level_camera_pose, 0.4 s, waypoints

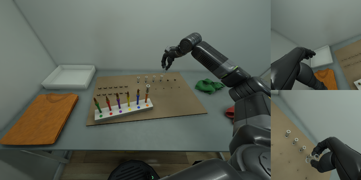R 209 368 566, 1 100 0, -34 0 94, 11, tips 15 34 124, 24 59 125, 6 62 125, -10 40 58, -22 41 53. L -296 5 359, 0 100 0, 29 0 -96, 96, tips 15 12 123, 21 -106 124, 4 -106 125, -13 -107 122, -28 -104 102. Base. Head -17 44. Camera 1376, 1 72 69, 100 -1 0
R552592391501600500466500594011t500500500i500500500m500500500r500500500l500500500 L426501340500600500529500404096t500500500i500500500m500500500r500500500l500500500 B500500500 E500500

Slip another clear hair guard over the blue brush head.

R534583373500600499447501585000t501511496i499495498m500494498r499502498l500500499
